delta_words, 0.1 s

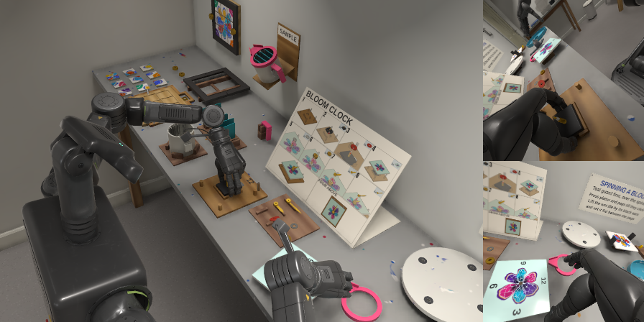R 162 846 616, -9 93 35, 97 0 26, 96, tips 15 -12 123, 21 106 124, 4 106 125, -13 107 122, -28 104 102. L -46 952 1059, 2 100 -1, -51 2 86, 55, tips 16 -12 125, 23 -82 126, 6 -82 126, -10 -43 56, -22 -42 51. Base. Camera 979, 0 63 78, 100 0 0

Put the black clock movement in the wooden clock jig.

R right 0 L up 12 away 1 tipaway 0 open 4t500503500i500497500m500497500r500501500l500500500 B500500500
